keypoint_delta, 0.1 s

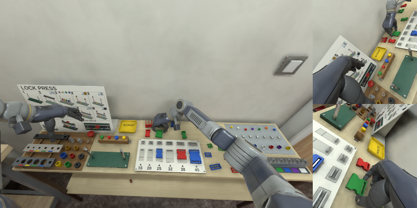R 20 665 454, 0 100 0, -99 0 15, 24, tips 15 19 125, 15 74 125, 7 44 74, -10 40 66, -21 39 60. L -347 437 309, 0 100 0, -54 0 -84, 96, tips 15 12 123, 21 -106 124, 4 -106 125, -13 -107 122, -28 -104 102. Base. Camera 1481, 0 70 71, 100 0 0

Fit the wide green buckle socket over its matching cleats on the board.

R500500500484500503516500498t500504500i500495500m500500499r500500500l501500500 B500500500
